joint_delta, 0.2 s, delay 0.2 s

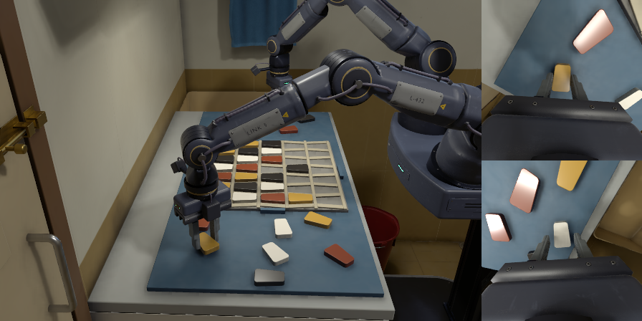R joints -8 52 -53 87 30 48 109, 488 -403 46, 0 0 -100, 42 -91 0, 48. L joints 4 69 -26 40 5 68 113, 660 332 36, 0 0 -100, -80 -60 0, 35. Torso joints 540. Base. Camera 533 1101 650, 5 -88 -48, -100 -5 -2

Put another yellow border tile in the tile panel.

L424416526649455454348467
